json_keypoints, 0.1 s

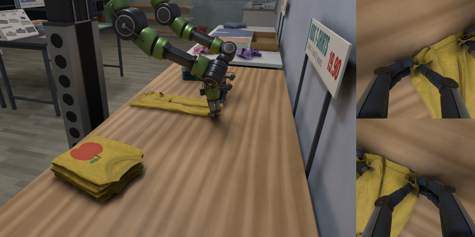R 580 -77 20, 9 21 -97, 48 -87 -14, 6, tips 0 -12 146, 12 11 147, -12 12 146. L 577 56 21, 9 -21 -97, -48 -87 14, 12, tips 0 14 145, 12 -13 147, -12 -18 146. Base. Camera 741 -1092 504, -27 85 -45, 95 30 0
{"right": {"points": [569.3, -102.1, 136.9, 573.6, -65.7, 21.9, 586.0, -88.3, 18.2], "thumb": [0.0, -11.6, 145.6], "index": [11.5, 10.9, 146.8], "middle": [-11.5, 12.2, 146.2]}, "left": {"points": [566.3, 81.5, 137.6, 569.4, 42.5, 23.0, 584.8, 70.4, 18.4], "thumb": [0.0, 13.8, 145.4], "index": [11.5, -13.1, 146.6], "middle": [-11.5, -17.7, 146.0]}, "base": [0.0, 0.0, 0.000]}

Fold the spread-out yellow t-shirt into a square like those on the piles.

{"right": {"points": [565.9, -97.3, 134.9, 571.5, -63.6, 19.5, 581.1, -80.9, 16.6], "thumb": [0.0, -6.1, 145.6], "index": [11.5, 5.5, 146.9], "middle": [-11.5, 8.2, 147.2]}, "left": {"points": [562.1, 77.0, 134.5, 566.7, 41.0, 19.5, 578.1, 61.7, 16.0], "thumb": [0.0, 8.8, 145.4], "index": [11.5, -8.1, 146.6], "middle": [-11.5, -14.1, 147.0]}}
